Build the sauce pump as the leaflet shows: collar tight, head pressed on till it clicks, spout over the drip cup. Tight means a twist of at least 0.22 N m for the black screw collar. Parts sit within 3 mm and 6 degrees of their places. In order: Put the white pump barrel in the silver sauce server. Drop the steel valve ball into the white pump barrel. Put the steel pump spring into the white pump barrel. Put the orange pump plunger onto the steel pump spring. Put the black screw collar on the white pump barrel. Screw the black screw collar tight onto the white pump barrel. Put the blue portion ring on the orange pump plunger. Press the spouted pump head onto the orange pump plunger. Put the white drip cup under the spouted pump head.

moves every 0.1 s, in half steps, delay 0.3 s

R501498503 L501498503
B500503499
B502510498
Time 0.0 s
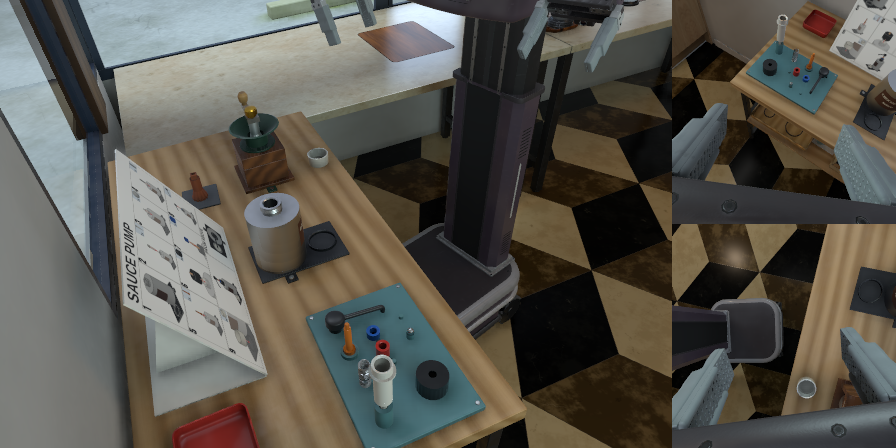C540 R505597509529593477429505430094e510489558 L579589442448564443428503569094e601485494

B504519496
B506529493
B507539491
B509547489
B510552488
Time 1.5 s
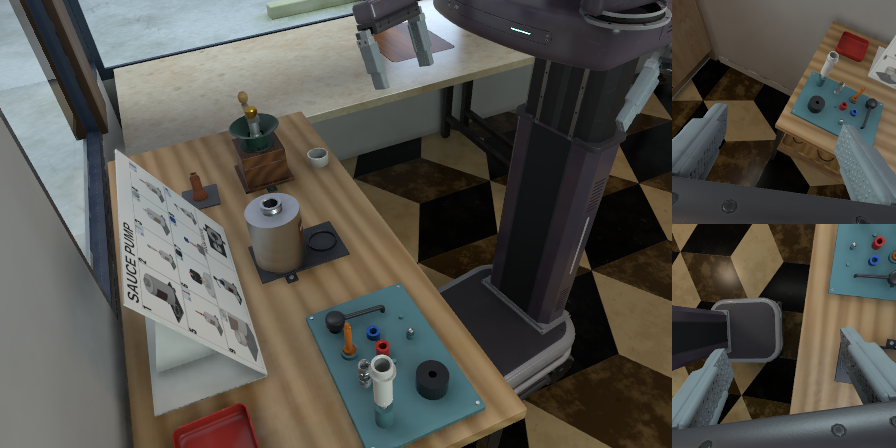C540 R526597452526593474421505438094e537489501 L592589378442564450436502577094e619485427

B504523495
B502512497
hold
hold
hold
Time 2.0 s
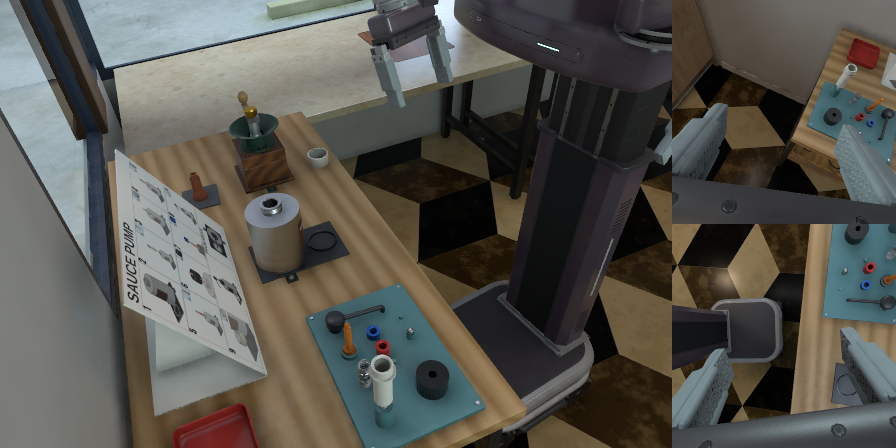C540 R530597439526593474420505440094e542489488 L594589363441564451438502578094e622485412

hold
hold
L489506496500502500500
L471512498500504500495
L446522497500508500500
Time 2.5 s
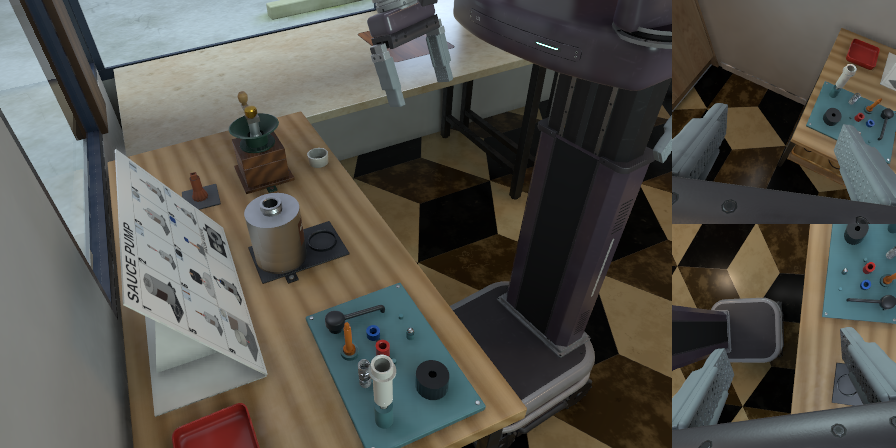C540 R530597440526593474420505440094e542489488 L594589364441564451438503578094e623485412

L423532498500512500496
L408538496499514502500
L403542493501516503496
L399544491501516503500
L398544493501516503495
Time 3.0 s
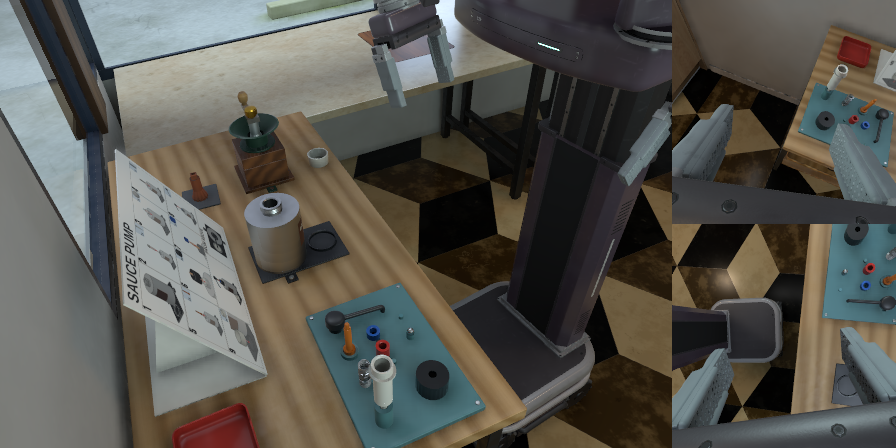C540 R530597440526593474420505440094e542489488 L578596362437564456444502583085e615492404

L400544494499516502500
L400544494499516502497
L402546495499516502500
L402550495501516503500
L404552494502514501500
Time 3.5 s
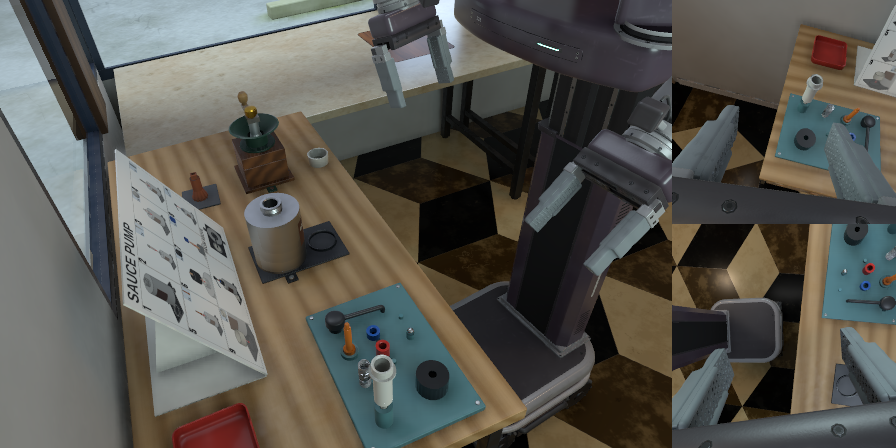C540 R530597440526593474420505440094e542489488 L551609358431564466457501590073e597504393

L407554493500514500497
L410556492499514502500
L412558493499512502500
L418556495499512502500
L429552496499510502500
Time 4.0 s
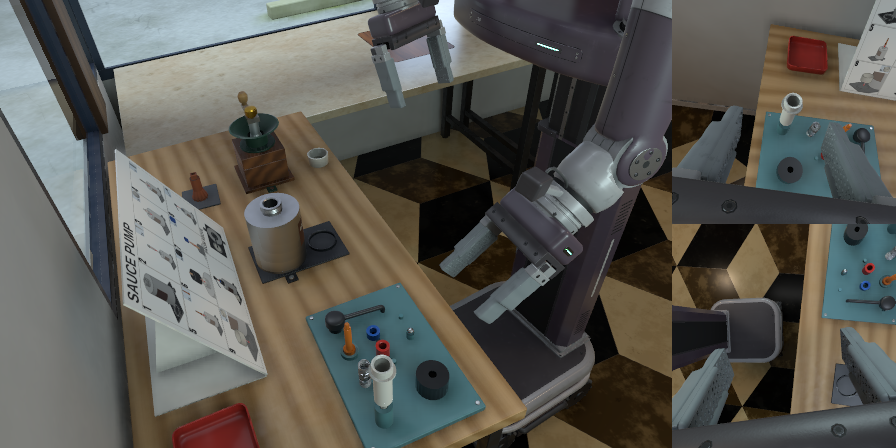C540 R529597440526593474420505440094e542489488 L526624355427564477470500595070e580521387

L449538496499508502500
L469524501
L487510502
L496500502500500500500
hold
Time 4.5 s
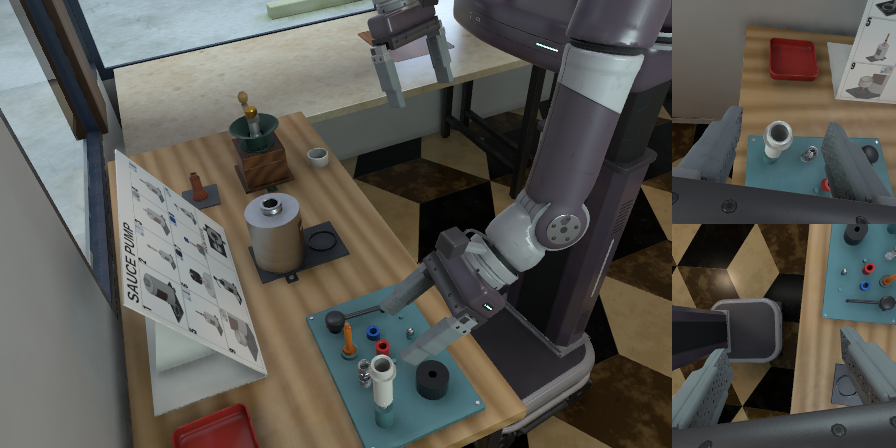C540 R529597440526593474420505440094e542489488 L509637354424563483478500598070e571536385

hold
L502498501
hold
L499504502500500500494
L495516501
L486534501500500500487
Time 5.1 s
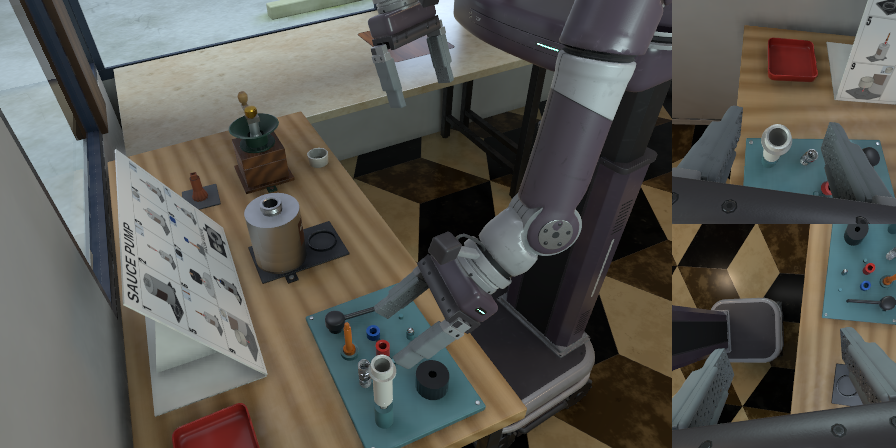C540 R529597440526593474420505440094e542489488 L508637354424563483478500598070e570537385

L479552500
L480556498
L487542499
L495522501
L501506503
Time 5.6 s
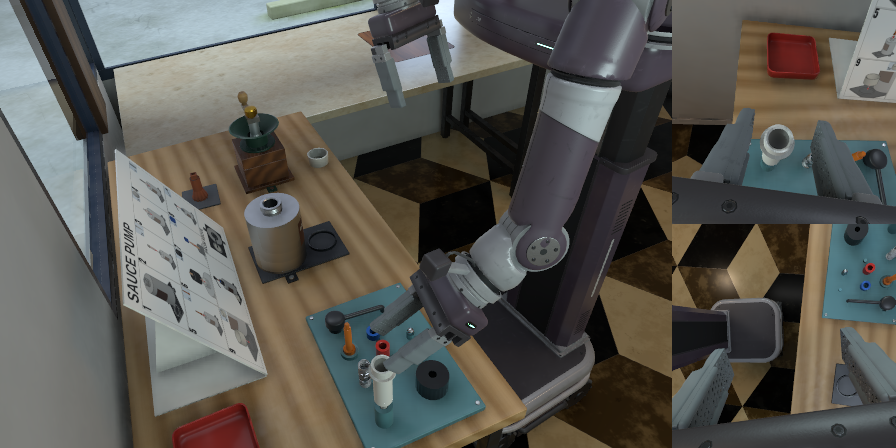C540 R529597440526593474420505440094e542489488 L505646353424563484478499598051e567548384

L501500503
hold
hold
hold
L501498503500500500469
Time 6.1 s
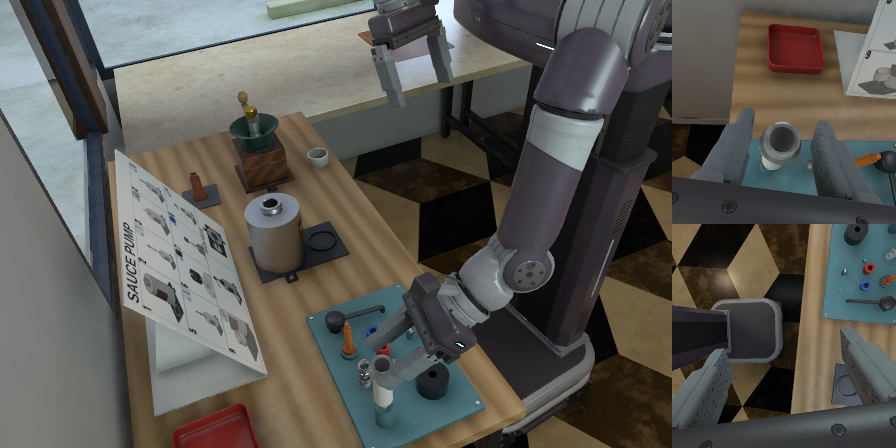C540 R530597440526593474420505440094e542489488 L503651353424563483478499598051e567551384

hold
hold
hold
hold
hold
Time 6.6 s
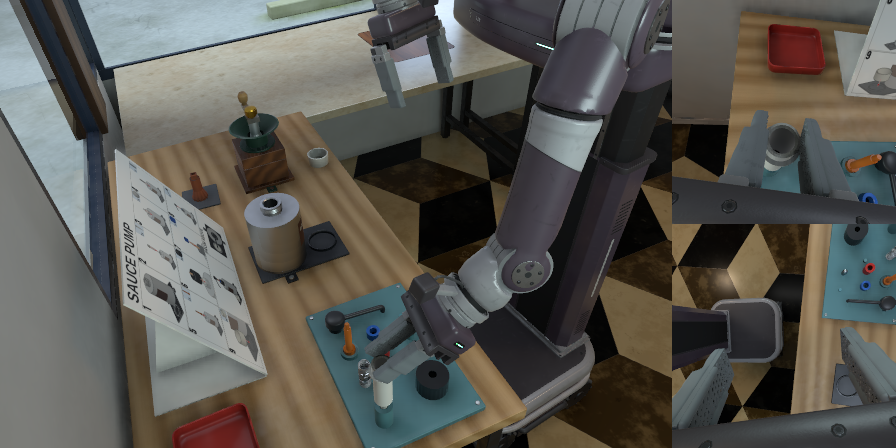C540 R530597440526593474420505440094e542489488 L503651353424563483478499598029e567551384

hold
hold
L502496504
hold
L502496504
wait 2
R496498507500502500500 L502484504500500500500
R489498512500506500500 L502470504
R476498521500510500500 L501452503
R467498530500514500500 L499440506
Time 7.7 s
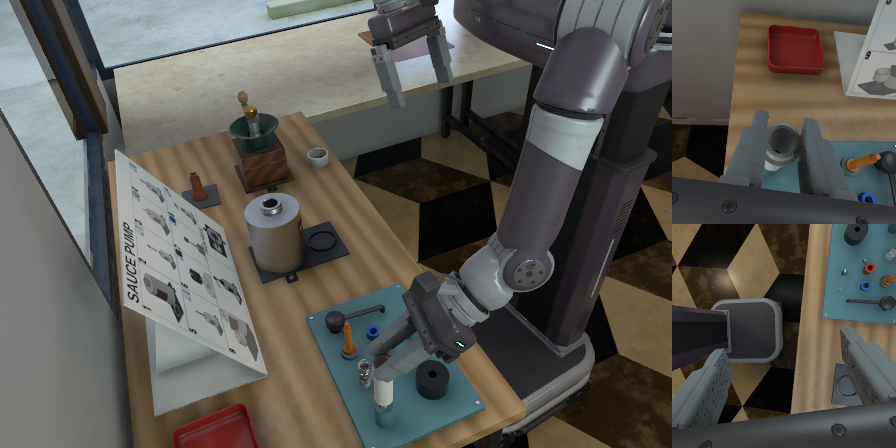C540 R529597440526593474420505440094e542489488 L503650353424563483478499598029e567550384

R455498539500518500500 L493428517500502500500
R446500545499522502500 L484428532500506500500
R442500550499524502500 L469438558500512500500
R440498553500526500500 L457454584500516500500
R442498554502526501500 L451464594500520500500
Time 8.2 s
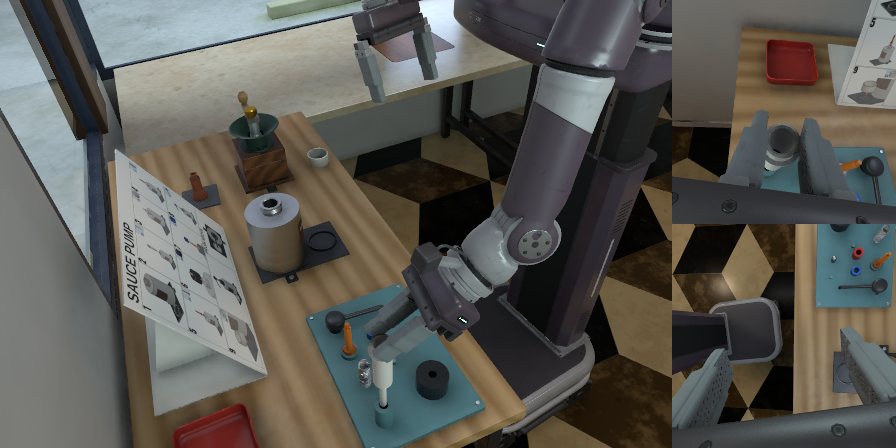C540 R520597446523593471413506451094e538488493 L503636355424563483478500598029e567535387

R443498555502524501500 L449466598502522501500
R445498556502524501500 L449468598502522501500
R450500555501524503500 L451470599501522503500
R459500548501522503500 L454472598500522500500
R467498541502518501500 L452470597500522500500
